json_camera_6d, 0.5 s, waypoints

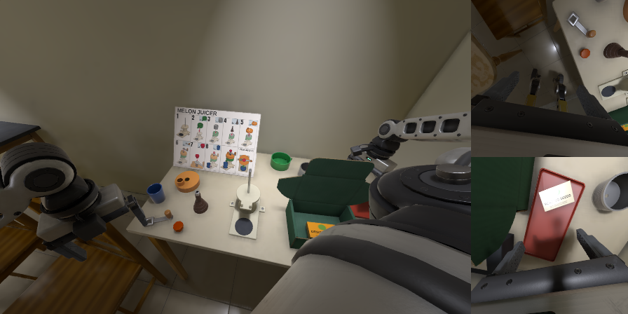R 449 87 596, -11 79 60, -32 -60 73, 100. L -270 176 355, 0 77 64, 79 -40 47, 110. Base. Head -38 40. Camera 579, 0 -77 -64
{"right": {"position": [0.449, 0.087, 0.596], "rotation": [-0.941, 0.112, -0.321, -0.321, -0.602, 0.732], "gripper": 0.100}, "left": {"position": [-0.270, 0.176, 0.355], "rotation": [-0.615, -0.507, 0.604, 0.788, -0.395, 0.471], "gripper": 0.110}, "base": [0.000, 0.000, 0.000], "head": [-0.662, 0.698]}

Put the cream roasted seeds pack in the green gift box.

{"right": {"position": [0.370, 0.126, 0.641], "rotation": [-0.894, 0.101, -0.437, -0.408, -0.588, 0.698], "gripper": 0.102}, "left": {"position": [-0.270, 0.176, 0.355], "rotation": [-0.615, -0.507, 0.604, 0.788, -0.395, 0.471], "gripper": 0.110}, "base": [0.000, 0.000, 0.000], "head": [-0.661, 0.698]}
